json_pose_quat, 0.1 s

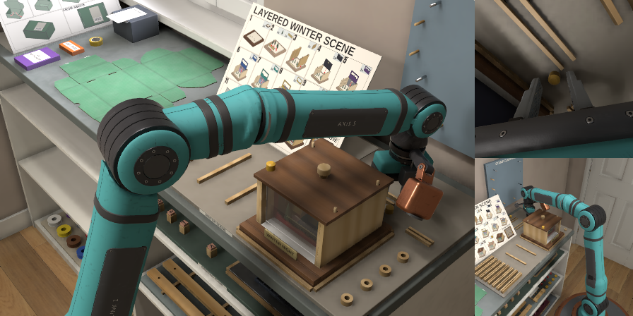R 761 32 39, -8 2 -100, 97 -23 -9, 38. Base. Camera 61 -754 875, 33 74 -58, 91 -40 -1
{"arm": {"position": [0.761, 0.032, 0.039], "rotation": [0.035, -0.783, -0.620, 0.026], "gripper": 0.038}, "base": [0.000, 0.000, 0.000]}

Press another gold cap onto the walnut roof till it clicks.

{"arm": {"position": [0.760, 0.032, 0.029]}}
